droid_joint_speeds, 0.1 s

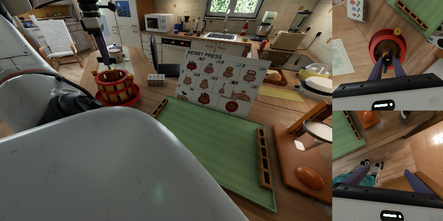R joints -12 130 47 106 137 -102 43, 330 -280 347, 0 0 -100, 0 -100 0, 128. L joints 37 125 -43 71 -64 99 -55, 175 705 259, -1 0 -100, -26 -97 0, 33. Torso joints 398. Base. Head 58 44. Camera 114 70 471, 38 61 -69, 85 -53 0

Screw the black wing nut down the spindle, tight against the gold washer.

[0.01, -0.01, 0.00, 0.01, 0.00, 0.00, 0.00, 0.00, 0.09, 0.00, -0.13, 0.09, -0.01, -0.09, 0.03, 0.84, 0.000, 0.000, 0.000, 0.00, 0.00, 0.00]
